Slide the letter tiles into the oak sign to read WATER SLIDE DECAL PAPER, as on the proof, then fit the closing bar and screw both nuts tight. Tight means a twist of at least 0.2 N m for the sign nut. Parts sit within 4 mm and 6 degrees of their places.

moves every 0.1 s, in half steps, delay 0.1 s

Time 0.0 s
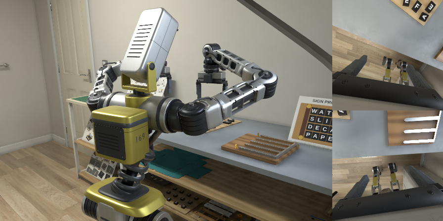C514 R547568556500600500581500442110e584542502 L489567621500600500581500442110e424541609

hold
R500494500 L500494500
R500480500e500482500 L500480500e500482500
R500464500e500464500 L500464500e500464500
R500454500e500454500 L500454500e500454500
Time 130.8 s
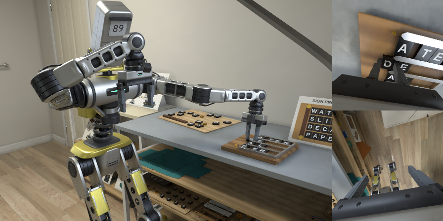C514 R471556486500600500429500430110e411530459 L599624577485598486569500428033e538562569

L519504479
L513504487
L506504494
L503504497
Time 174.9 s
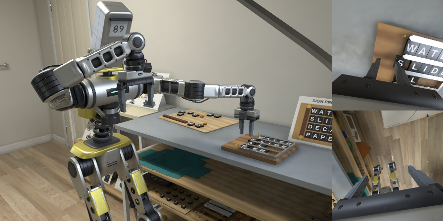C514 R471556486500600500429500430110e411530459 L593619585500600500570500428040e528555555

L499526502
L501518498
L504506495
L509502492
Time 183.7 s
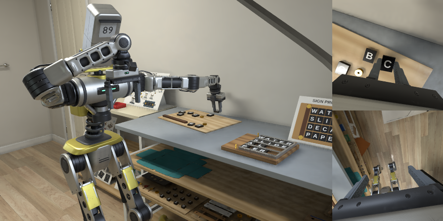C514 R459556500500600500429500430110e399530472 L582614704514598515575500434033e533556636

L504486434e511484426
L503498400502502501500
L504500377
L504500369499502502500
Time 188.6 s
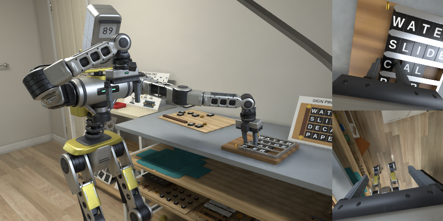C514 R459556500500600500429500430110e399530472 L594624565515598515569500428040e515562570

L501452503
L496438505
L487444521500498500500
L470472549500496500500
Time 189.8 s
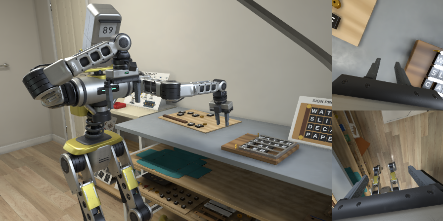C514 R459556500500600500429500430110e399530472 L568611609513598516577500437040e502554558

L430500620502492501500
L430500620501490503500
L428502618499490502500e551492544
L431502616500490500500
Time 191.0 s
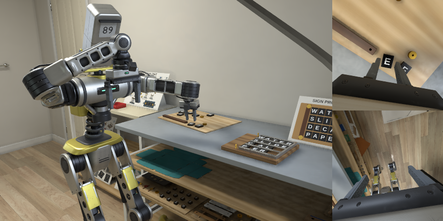C514 R459556500500600500429500430110e399530472 L534621666511598518586500448040e526559585

hold
hold
L501510498
L501522498
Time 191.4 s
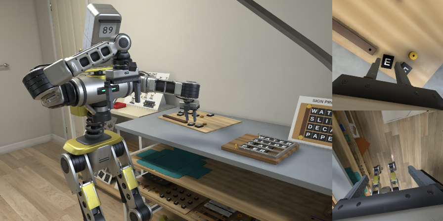C514 R459556500500600500429500430110e399530472 L534622666511598518586500448040e526560585

L500526500
L502524501
L500514500
L500504500
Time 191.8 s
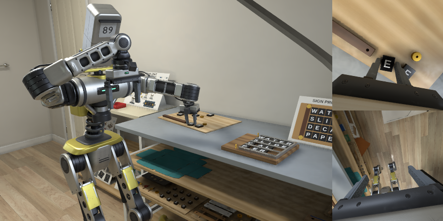C514 R459556500500600500429500430110e399530472 L534627666511598518586500448040e526562585

hold
hold
L500500500500498500485
hold
hold
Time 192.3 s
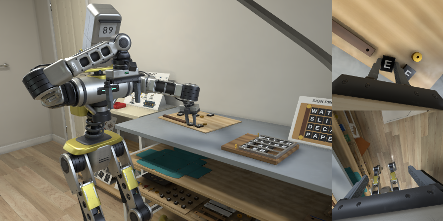C514 R459556500500600500429500430110e399530472 L534627666511598518586500449033e525563585

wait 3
L500494500500502500490
L500480500
L500456500
L500430500
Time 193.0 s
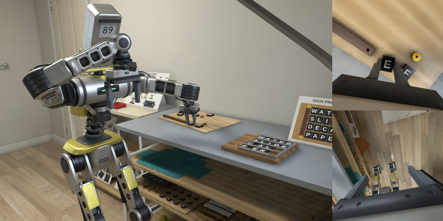C514 R459556500500600500429500430110e399530472 L534624666511598518586500448033e526560584

L504428493
L511452480
L525478455499504502500
L543492424500506500500
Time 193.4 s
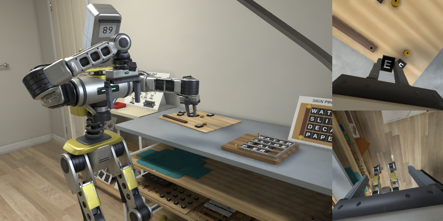C514 R459556500500600500429500430110e399530472 L536612663511598518586500448033e523555580

L558498397500508500500
L565500384500510500500
L568502381500510500500
L568502381498510499500e446494451
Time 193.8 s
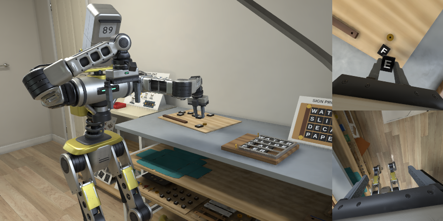C514 R459556500500600500429500430110e399530472 L548611641512598518582501443033e510555564

L568500381498510499500e453494462
L568500379498510499500e461500471
L566500379500510500500e468500477
L566500380500510500500e483498488
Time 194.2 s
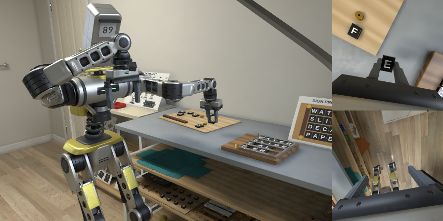C514 R459556500500600500429500430110e399530472 L561611618513598516578500438033e503555559

L568500381498510499500
L568500381498510499500
L564506386499510497500
L559516395499508497500
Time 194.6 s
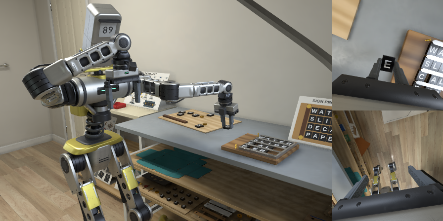C514 R459556500500600500429500430110e399530472 L577611589514598516573501431033e502556558

L547526419498506499500
L530534451498504499500
L516528478
L504514495
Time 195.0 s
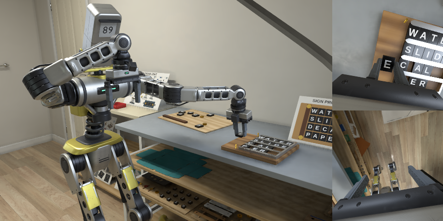C514 R459556500500600500429500430110e399530472 L586617574514598515570501428033e506560561

hold
L500500500500502500500
hold
hold
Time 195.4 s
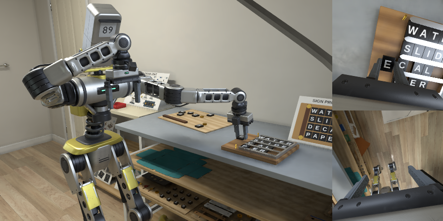C514 R459556500500600500429500430110e399530472 L586618573515598514570500428033e506560561

hold
L499500502
L501500503
L501500503
hold
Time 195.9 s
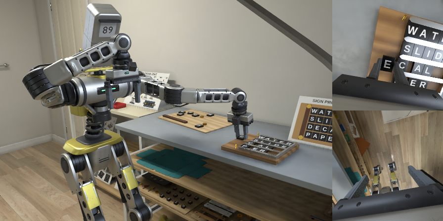C514 R459556500500600500429500430110e399530472 L586618574515598514569500428033e506560561

hold
hold
L498506499500498500500e496498499
L497514497e496502499
L499524497e497508501
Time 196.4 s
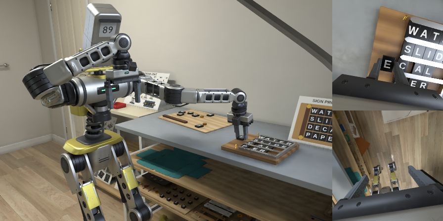C514 R459556500500600500429500430110e399530472 L586620574515598515570500429033e506560561

L499530497e499514502
L503520499e503510503
L504508495e505504504
L512502489
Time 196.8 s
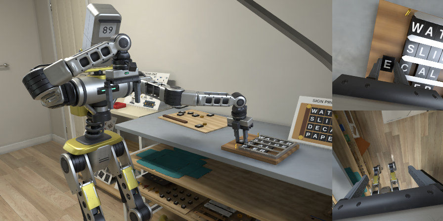C514 R459556500500600500429500430110e399530472 L586624573515598515570500429033e506562561

L518502483
L523502476
L526502473
L525502474
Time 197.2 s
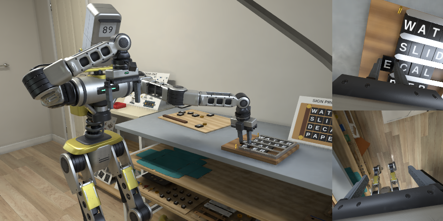C514 R459556500500600500429500430110e399530472 L591624568515598515570500429033e511562566

L522502478
L515502486
L509502492
hold
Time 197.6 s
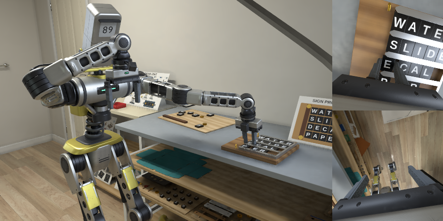C514 R459556500500600500429500430110e399530472 L594624565515598515570500429033e515562570

hold
hold
L501502498500500500515
L501502498500500500507
L500502500
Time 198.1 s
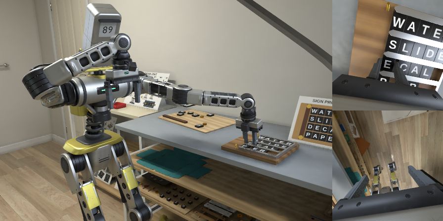C514 R459556500500600500429500430110e399530472 L594624565515598515570500429047e515562570

hold
L500490500
L500474500
L499452502
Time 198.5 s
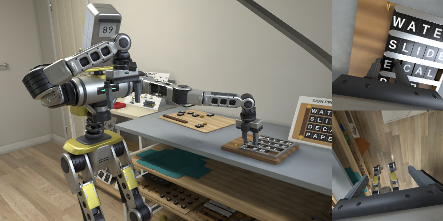C514 R459556500500600500429500430110e399530472 L594623565515598515570500429040e515561570

L498438506
L490446524
L475472553e469482467
L460494584e462488462
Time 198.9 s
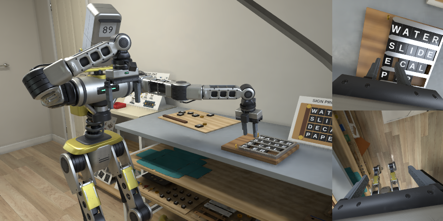C514 R459556500500600500429500430110e399530472 L593612567515598514570500429040e513557567

L451500608500498500500e466492468
L446500621
L443500625502498501500
L442498626
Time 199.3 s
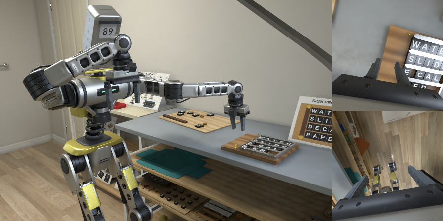C514 R459557500500600500429500430110e399531472 L583612588515598514571499429040e506555561

L444500627501498503500
L444502627e522490517
L444502627502498501500
L443500625
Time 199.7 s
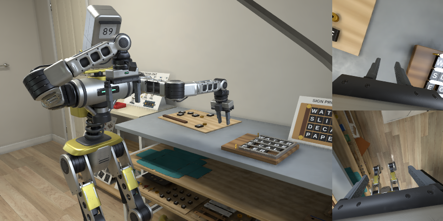C514 R459556500500600500429500430110e399530472 L570611619515598514571500430040e509554563

L443500625500498500500
L443500625
L443500625502498501500
L445500625502498501500
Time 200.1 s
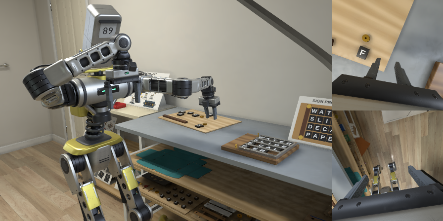C514 R459556500500600500429500430110e399531472 L559611642515598514572499431040e517553571

L445498625e557492590
L443500625500498500500
L443500625
L444500623502498501500
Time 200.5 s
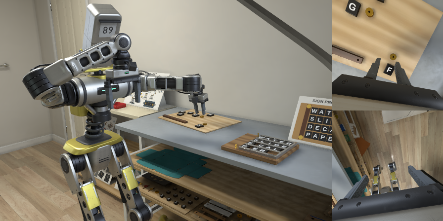C514 R459556500500600500429500430110e399530472 L545611673515598515573499432040e531553596

L443500625
L443500625500498500500
L445500625500498500500
L446500621502498501500
